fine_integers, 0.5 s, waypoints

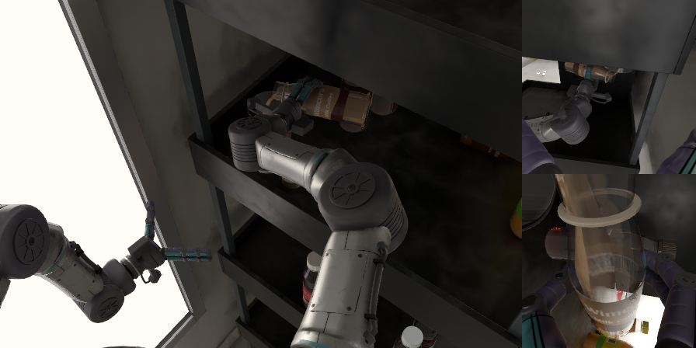R 543 -271 1163, 74 -62 -28, 24 -15 96, 43, tips 0 -28 96, 8 26 97, -8 26 97. L 397 -41 1056, 64 -77 0, 77 64 0, 83, tips 0 73 78, 8 -73 80, -8 -72 80. Camera -86 -173 1771, 62 0 -78, -9 -99 -7
54349,-27136,116280,16983,8338,5777,4342,0,-2830,9557,760,2637,9662,-760,2646,9662,39691,-4071,105636,6793,14639,-6820,8320,0,7310,7848,760,-7293,7983,-760,-7249,8034

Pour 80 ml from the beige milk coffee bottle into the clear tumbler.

53978,-27050,115656,17715,7097,6808,2847,0,1132,7477,760,-863,8166,-760,-848,8220,39678,-4071,105667,6793,14637,-6820,8320,0,7312,7918,760,-7269,8004,-760,-7308,7964
